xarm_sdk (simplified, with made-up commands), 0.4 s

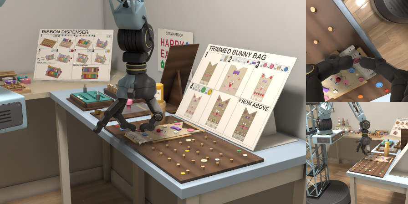R 510 -125 41, 1 0 -100, -61 79 0, 11, tips 0 -19 158, 30 117 164, 0 15 160, -30 117 164. Base. Camera -202 -1001 426, 64 72 -26, 75 -66 0
arm.set_servo_cartesian([510.0, -125.4, 41.3, -179.8, 0.7, -142.3])
arm.set_gripper_position(59)
arm.move_thumb(0.0, -19.1, 157.6)
arm.move_index(30.3, 116.6, 163.6)
arm.move_middle(0.0, 14.9, 160.0)
arm.move_ring(-30.3, 116.7, 163.6)
base.move(0.0, 0.0, 0.0)

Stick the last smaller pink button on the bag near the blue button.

arm.set_servo_cartesian([520.6, -168.0, 33.7, -179.6, 0.6, -104.8])
arm.set_gripper_position(44)
arm.move_thumb(0.0, -18.2, 157.5)
arm.move_index(30.3, 116.7, 163.2)
arm.move_middle(0.0, 13.7, 159.3)
arm.move_ring(-30.3, 116.8, 163.2)
base.move(-0.2, 0.0, 0.0)
